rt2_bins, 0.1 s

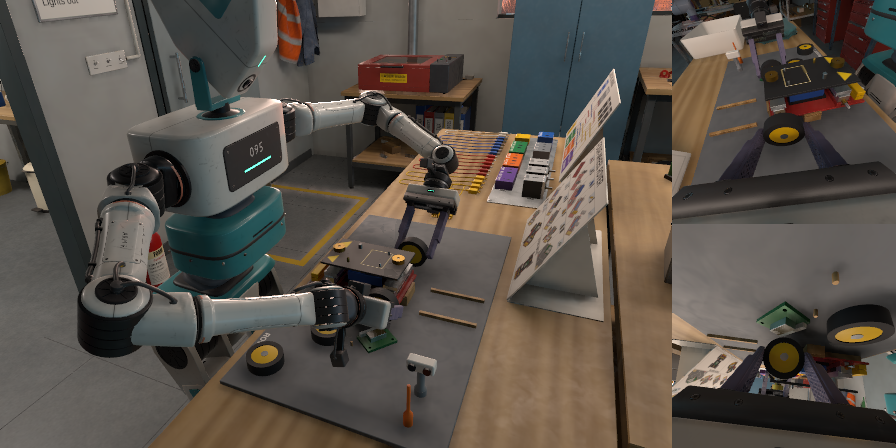R 444 -54 57, 1 82 -57, -100 2 0, 71. L 447 176 67, -6 -78 -62, -100 9 -1, 70. Base. Camera 732 -789 658, -41 79 -46, 90 43 -5

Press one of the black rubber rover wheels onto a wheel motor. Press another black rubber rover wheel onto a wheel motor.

0 128 128 127 129 128 127 134 128 126 123 126 129 130 135 128 128 128
